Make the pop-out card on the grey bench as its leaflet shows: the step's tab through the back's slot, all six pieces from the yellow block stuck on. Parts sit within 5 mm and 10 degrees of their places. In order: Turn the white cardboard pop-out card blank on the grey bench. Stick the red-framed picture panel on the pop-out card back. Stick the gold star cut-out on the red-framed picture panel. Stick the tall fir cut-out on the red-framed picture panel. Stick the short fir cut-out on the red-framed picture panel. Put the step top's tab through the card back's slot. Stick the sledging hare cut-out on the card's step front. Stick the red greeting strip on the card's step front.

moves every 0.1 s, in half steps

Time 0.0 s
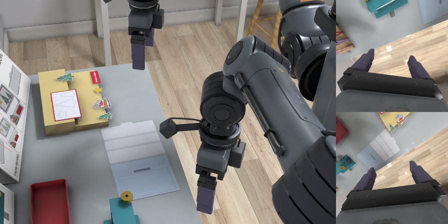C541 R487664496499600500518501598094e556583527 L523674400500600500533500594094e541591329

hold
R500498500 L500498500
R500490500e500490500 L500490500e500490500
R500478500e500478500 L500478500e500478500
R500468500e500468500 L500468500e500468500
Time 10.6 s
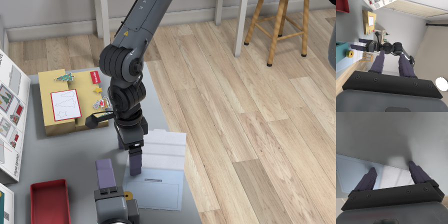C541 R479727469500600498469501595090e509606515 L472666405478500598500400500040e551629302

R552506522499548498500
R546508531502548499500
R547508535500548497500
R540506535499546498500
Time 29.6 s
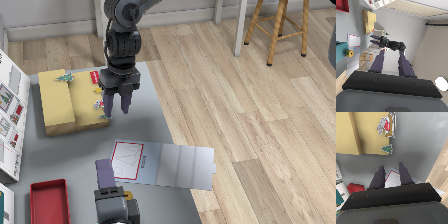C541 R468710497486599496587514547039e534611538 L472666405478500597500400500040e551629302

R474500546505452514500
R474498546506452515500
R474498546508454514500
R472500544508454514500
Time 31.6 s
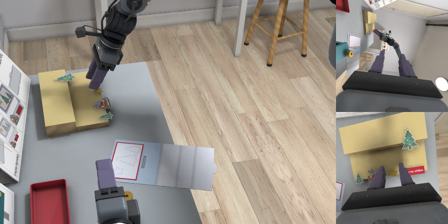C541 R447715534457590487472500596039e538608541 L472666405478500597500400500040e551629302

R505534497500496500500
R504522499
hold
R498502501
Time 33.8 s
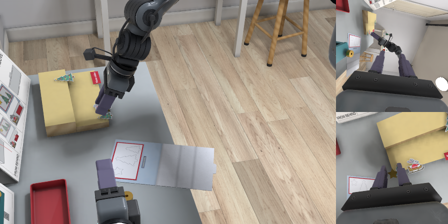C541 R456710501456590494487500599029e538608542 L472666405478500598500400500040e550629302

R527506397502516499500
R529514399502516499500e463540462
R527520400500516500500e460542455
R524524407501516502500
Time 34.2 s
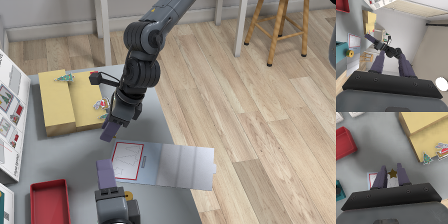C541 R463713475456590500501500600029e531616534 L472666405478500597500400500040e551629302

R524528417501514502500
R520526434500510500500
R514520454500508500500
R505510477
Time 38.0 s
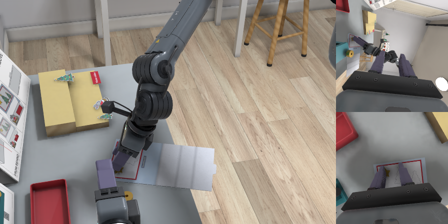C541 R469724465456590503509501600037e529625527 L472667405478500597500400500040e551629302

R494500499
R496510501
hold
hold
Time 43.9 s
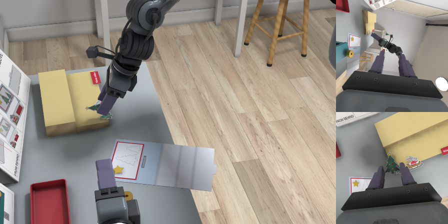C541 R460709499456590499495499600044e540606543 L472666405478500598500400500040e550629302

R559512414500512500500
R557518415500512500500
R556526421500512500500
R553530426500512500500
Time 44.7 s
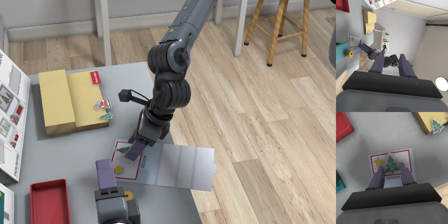C541 R480718469455589505510499599044e534621534 L472666405478500598500400500040e551629302

hold
hold
hold
R498518501499502498500
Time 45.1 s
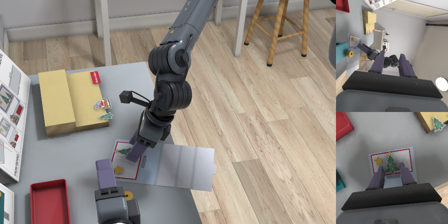C541 R480719469455589505510499599044e534622533 L472666405478500597500400500040e551629302

R498534504499504498500
R500530500
R500516500500502500500
R498506501
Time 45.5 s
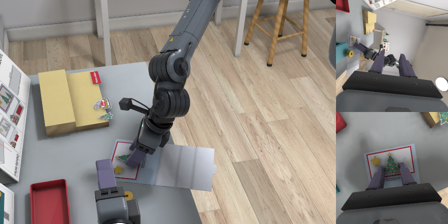C541 R480725470456590506513500599044e534624532 L472666405478500597500400500040e551629302

R500502500
hold
hold
R500502500500500500508
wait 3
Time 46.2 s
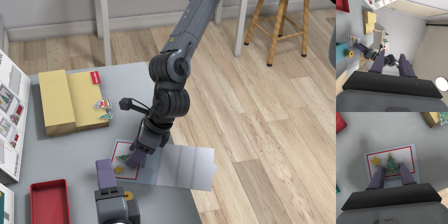C541 R480725470456590506513500599047e534624532 L472666405478500597500400500040e551629302

hold
hold
R500496500
R501488502
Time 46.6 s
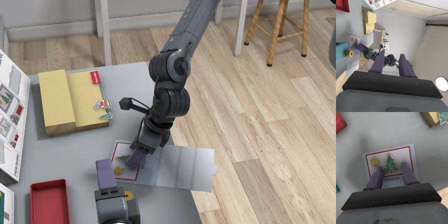C541 R480724470456590506513500599052e534624532 L472667405478500597500400500040e551629302

R495482511
R490484527
R487492534
R487504534
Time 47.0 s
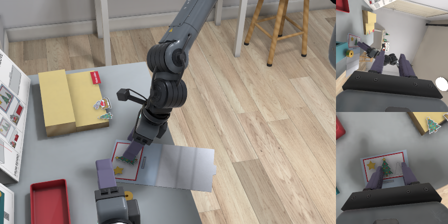C541 R478721475456590506513500599052e535621535 L472666405478500597500400500040e551629302

R491512526
R496516512
R500512503
hold
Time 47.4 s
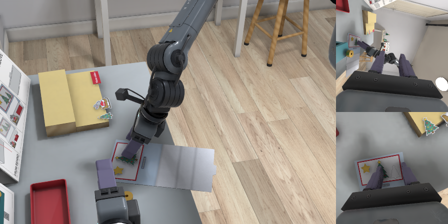C541 R477724478456590506513500599052e536620535 L472666405478500597500400500040e551629302

R500504500
hold
R500500500
R500494500
R494492499
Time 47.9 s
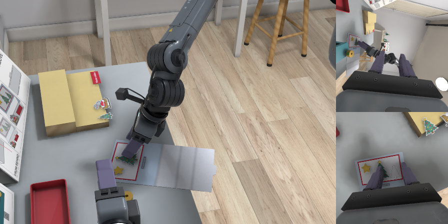C541 R477723478456590506512500599052e536620536 L472667405478500597500400500040e551629302

R481494501
R481502501
R491510501
R500512500
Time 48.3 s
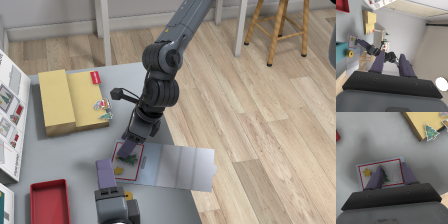C541 R474724478456590506513500599051e535621535 L472666405478500597500400500040e551629302

hold
hold
hold
R501486502
R500464503
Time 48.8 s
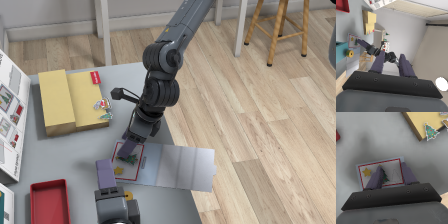C541 R474723478456590505512500599052e535620535 L472667405478500597500400500040e551629302

R489444513500504500500
R485438523499510498500
R482454530493522493500
R481476536487536489500
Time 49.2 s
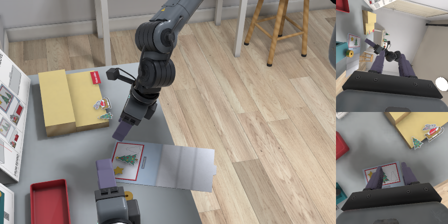C541 R472712482457590507518501598052e535615538 L472666405478500597500400500040e551629302

R479488537489544488500
R479496537491546487500
R479500537492546489500
R479502539493546490500
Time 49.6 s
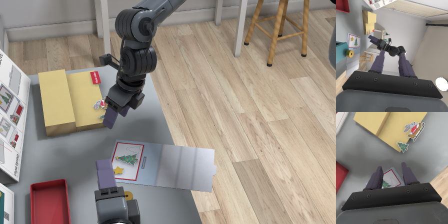C541 R467710491470595512554507584052e533615536 L472666405478500597500400500040e551629302

R478504538493546490500
R478504538495546489500
R479506537496546491500
R479508537497546492500
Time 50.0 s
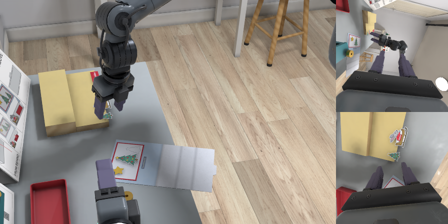C541 R462711500482597516580505559052e528617532 L472666405478500597500400500040e551629302

R481510536500544493500e474506474
R483512532501540494500
R487512524501530494500
R492510516502522496500
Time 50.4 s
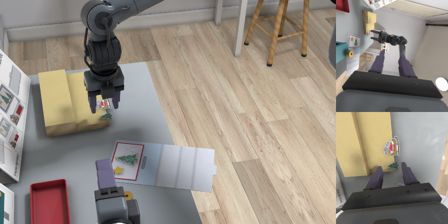C541 R458713506493598519594501533052e523619526 L472666405478500597500400500040e551629302

R496504508502512499500
hold
hold
R500502500500500500500
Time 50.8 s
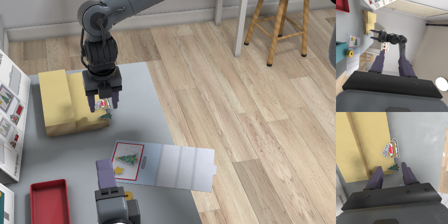C541 R458714507494598520596500528052e522620525 L472666405478500597500400500040e551629302

hold
R500504500
R500520500
R501538502
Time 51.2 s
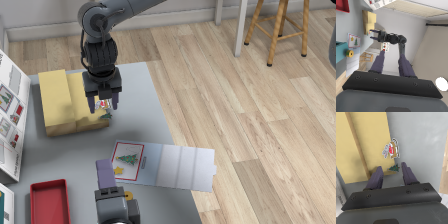C541 R458716508494598520596500528052e522621524 L472666405478500597500400500040e551629302

R503536500
R500522500
hold
R500504500500500500503
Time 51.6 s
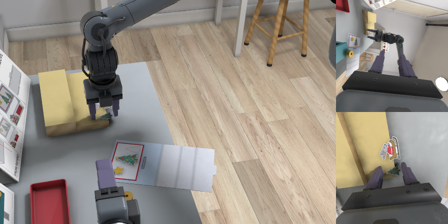C541 R458721508494598520596500528051e522623523 L472666405478500597500400500040e551629302

hold
hold
hold
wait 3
R500504500500500500485
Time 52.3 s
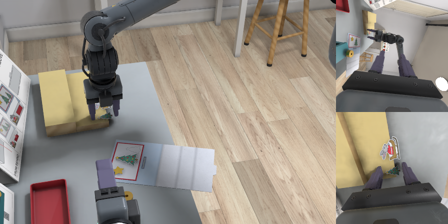C541 R458721508494598520596500528054e522623523 L472666405478500597500400500040e551629302

hold
hold
hold
R503502500502500499500
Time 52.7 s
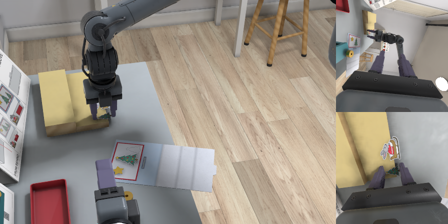C541 R458721507494598519596501528042e522623523 L472666405478500597500400500040e551629302

hold
R503496500
R503482500
R507462493500502500500
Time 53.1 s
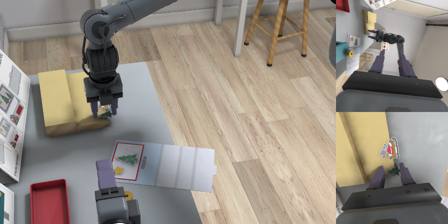C541 R458718507494598520596500528042e522622523 L472666405478500597500400500040e551629302

R519448479500508500500
R538458456500518500500e500484510
R557482432499528498500e490486500
R568508420499534498500e482490488
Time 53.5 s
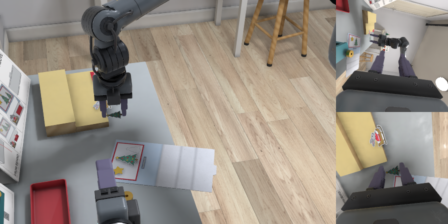C541 R468712496497598520599501512042e523619526 L472667405478500598500400500040e550629302

R571524420499536498500e478496479
R562532432499532498500e480502475
R544536452499524498500e483506476
R525528470500516500500e487506482
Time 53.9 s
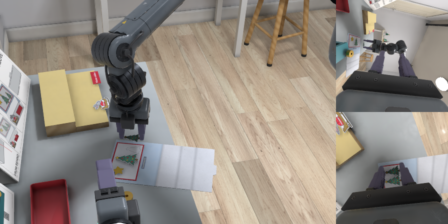C541 R480719483502598520600500490042e518619521 L472666405478500597500400500040e550629302

R511512487e494502492
hold
hold
hold
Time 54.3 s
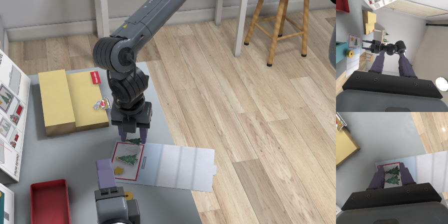C541 R480719482502598520599500488042e517619520 L472666405478500597500400500040e551629302

R499518498
R498534497
R499530496
R499518498
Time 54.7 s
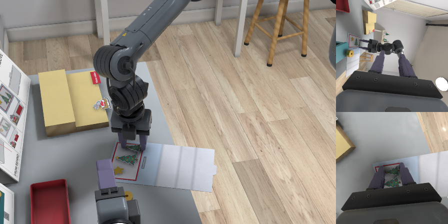C541 R480725481502598520599500488042e517621518 L472667405478500597500400500040e551629302

R498508501
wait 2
R500502500500500500510
R500502500500500500506
hold
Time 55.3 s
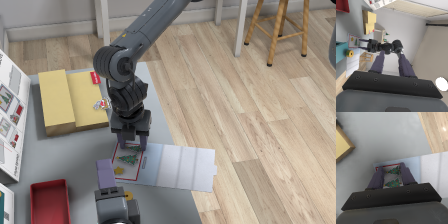C541 R480725481502598520599500488052e517622518 L472666405478500597500400500040e551629302

hold
R502496499
R504488499
R512482499
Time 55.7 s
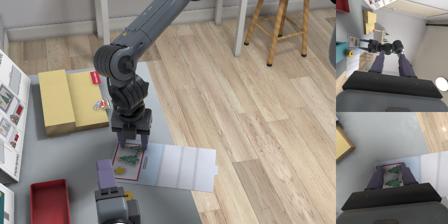C541 R481724481502598520599500489048e517621518 L472666405478500597500400500040e551629302

R526484501
R537494501
R540504501
R530512501
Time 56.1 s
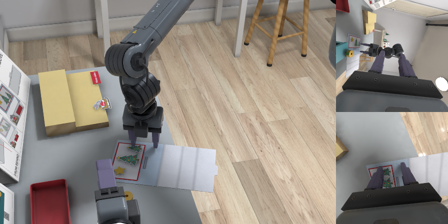C541 R488723481502598520599500489048e520621522 L472666405478500598500400500040e551629302

R513516501
R502514499
R500506500
hold
hold
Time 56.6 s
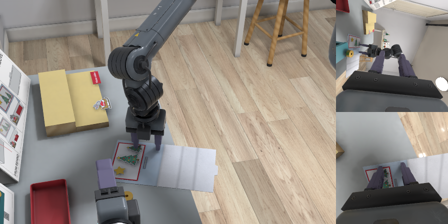C541 R489725481502598520599500489048e521621522 L472666405478500597500400500040e551629302

R499500498
R496494501
R493496500
R493506500
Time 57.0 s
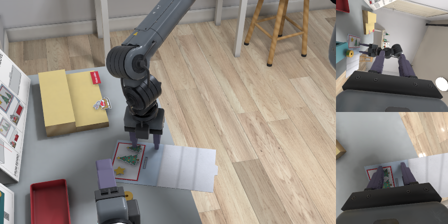C541 R488724481502598520599500488048e520621522 L472666405478500597500400500040e551629302

R496510501
hold
hold
hold
R498484501500500500483
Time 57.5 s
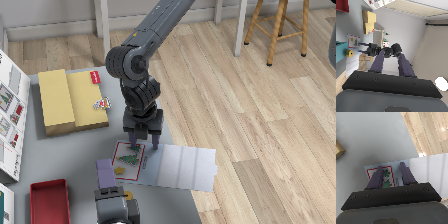C541 R488725481502598520599500489048e520621521 L472667405478500597500400500040e551629302

R497462502499500498500e494472512
R506452505492492499500e502454530
R520454508483484500500
R536470509473476500500
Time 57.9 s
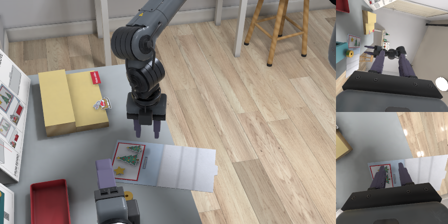C541 R490715483501599511600500497031e522614528 L472666405478500598500400500040e550629302

R538486505464470501500
R538494505461466503500
R538496505460466506500
R537496503460466509500
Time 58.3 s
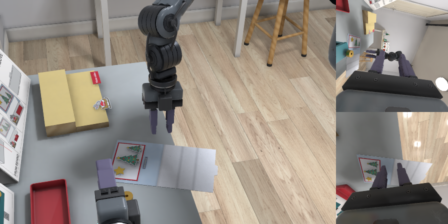C541 R499713484498598482597506522030e538605542 L472666405478500598500400500040e550629302

R538496502460466513500
R538496505462468515500
R539496507461468518500
R536496506461468521500
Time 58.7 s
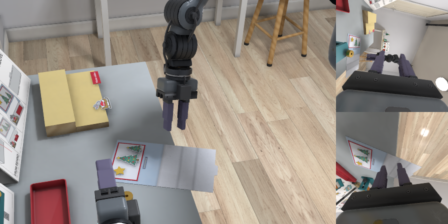C541 R508712484495589454587526541030e550596549 L472666405478500598500400500040e551629302

R539498507462470522500
R539500507463472524500
R539502507464474525500
R536506506464476528500
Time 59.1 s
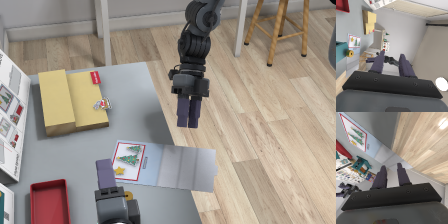C541 R516712486492571430570554547030e555594551 L472666405478500597500400500040e551629302

R535512505462478529500
R534516503463480531500
R530520501464482533500
R526524501466484534500
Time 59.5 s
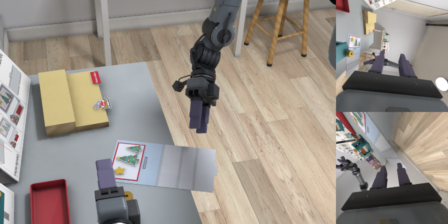C541 R523716486490547412546580537030e553603549 L472666405478500597500400500040e551629302

R522526499466486534500
R518526497464488535500
R514526495465492537500
R511526495468494535500
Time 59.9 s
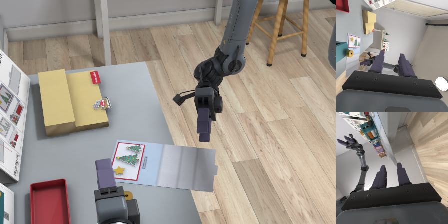C541 R526721486489522403522596520030e555626542 L472666405478500597500400500040e550629302

R509526496472496530500
R507522500477500523500
R506518501481502518500
R500510500488502514500
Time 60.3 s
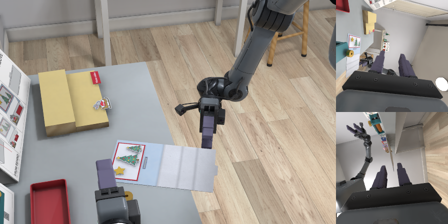C541 R529727486489501401501600501030e569649527 L472666405478500598500400500040e550629302

hold
hold
hold
R498500501
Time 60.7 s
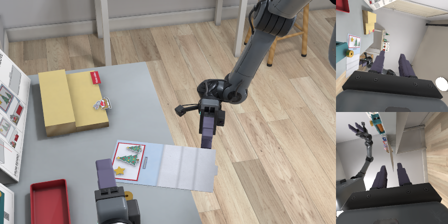C541 R529727486488500401500600500030e569650525 L472666405478500597500400500040e551629302

hold
R499500498
R499500488
R499500478
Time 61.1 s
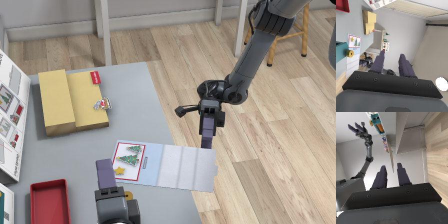C541 R529727485488500401500600500030e569650526 L472666405478500597500400500040e551629302

R498498467
R498500460
R499500464499502498500
R500498476
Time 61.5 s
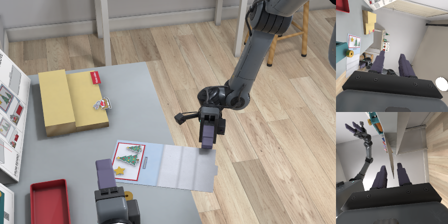C541 R528726476488500401500600500030e567650526 L472666405478500597500400500040e551629302

R502500489
hold
hold
R500500500500500500470
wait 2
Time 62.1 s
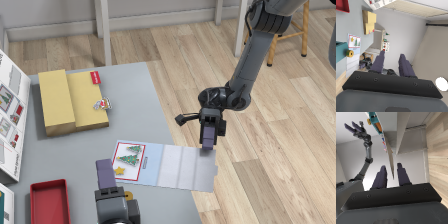C541 R528726476487500401500600500030e567650526 L472666405478500597500400500040e551629302

hold
hold
hold
hold
